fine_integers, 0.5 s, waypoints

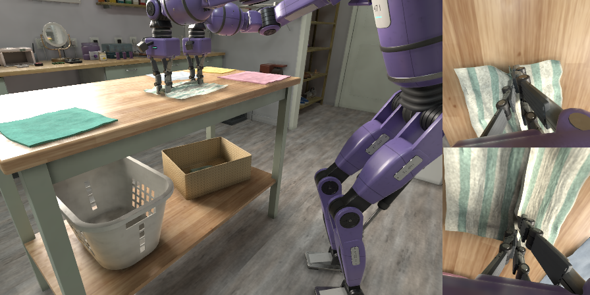R 644 -216 869, 0 0 -100, 90 -43 0, 1. L 732 -38 873, 1 -1 -100, 90 -43 1, 3. Camera 471 881 1063, 6 -91 -41, -100 -7 1
64430,-21597,86908,26545,16791,8,137,73214,-3750,87307,26482,16759,33,336

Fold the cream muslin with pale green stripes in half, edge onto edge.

64460,-21604,86575,26567,16795,-14,0,73175,-3497,86813,26517,16851,12,573
